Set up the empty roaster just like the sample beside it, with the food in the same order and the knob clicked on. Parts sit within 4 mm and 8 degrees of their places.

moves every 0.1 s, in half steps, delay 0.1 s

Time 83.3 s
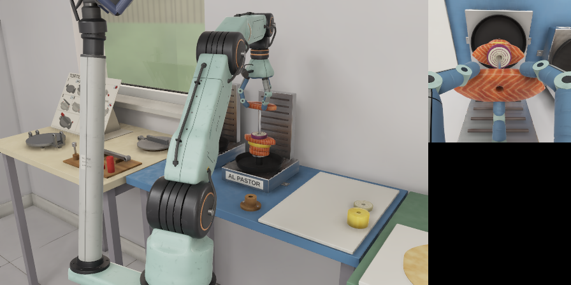C519 R533576575500600500460500592060t500463646i532519646m465519646e501525496

R500540500
R500554500
R500566500
R500570500t500503499i495499499m509496498
R500556500t500501500i498500500m503498500
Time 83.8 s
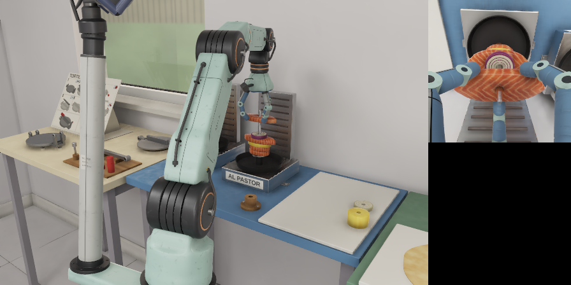C519 R533588575500600500460500591060t500463646i532519646m465519646e501524495

R500536500t500499500i501501500m499500500
R500518500t500497500i503502500m497501500
R500506500t500495500i504503500m496502500
Rt500492500i506504500m496503500
Rt500495500i505502500m498502499
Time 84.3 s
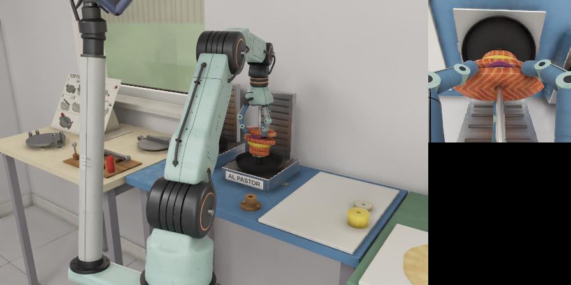C519 R533597575500600500460500591067t500460646i534521646m461521647e502525495

Rm500501499
Rm501500500
R500496500
R500480500
R503462493t500503500i497499500m504498500
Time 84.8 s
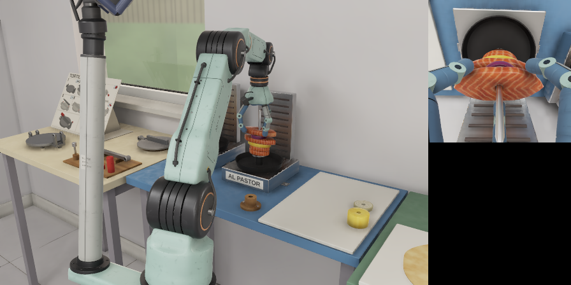C519 R533597575500600500460500591075t500455646i539522646m460523647e502525495

R524464466i496498500m505498500
R546478437i498499500m503499500
R556498419t500503500i496497500m504498500
R558514415t500500501i500500501m500499500
R560528414499502498500m499500500
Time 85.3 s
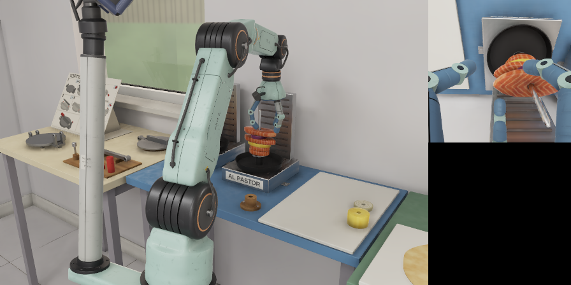C519 R543591562499600501460499591066t500459646i535520646m465521647e502519487

R561536416t500499500i501501500
R557538418
R556536419
R559536417
R558536419499502498500
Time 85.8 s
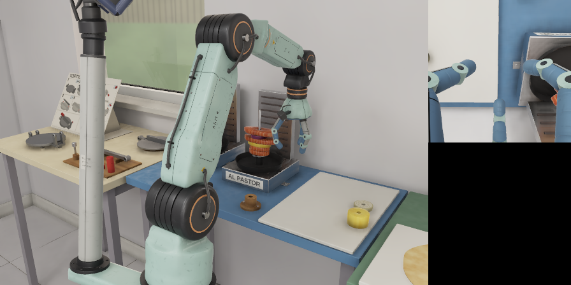C519 R559601539500600500460499592068t500458646i536521647m463521647e503515477

R559538417
R557536418
R559536417
R557538418
R557538418499502498500
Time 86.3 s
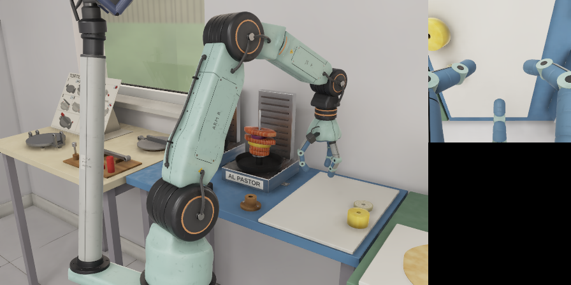C519 R574611517500600501461499592068t500458646i536521647m463521647e508514472

R558538415
R557536418
R553534425
R542528439
R529518456499502498500
